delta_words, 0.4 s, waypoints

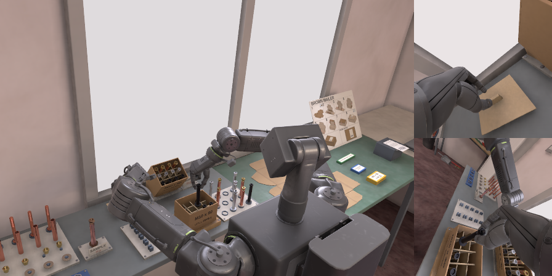R 27 753 1061, 0 100 0, -96 0 -26, 2, tips 13 29 104, 14 49 106, 5 37 53, -9 36 47, -18 35 43. L -259 888 1154, -6 100 8, 68 10 -73, 9, tips 13 -24 105, 13 -54 106, 6 -36 63, -8 -34 56, -18 -33 50. Base. Camera 952, 4 46 88, 100 -8 0

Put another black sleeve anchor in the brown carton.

R down 12 near 2 tipaway 0 close 2t503510497i501490497m500500500r501499501l500500500 L right 1 tipaway 0t500500500i500500500m500500500r500500500l500501499 B500500500
